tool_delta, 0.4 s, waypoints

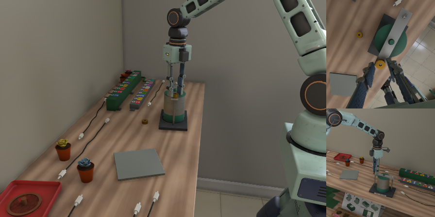R 61 369 1023, 0 100 -1, 80 0 60, 37. Base. Camera 1391, 1 40 92, 100 -3 0

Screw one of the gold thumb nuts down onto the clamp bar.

R500499500500500500480 B500500500
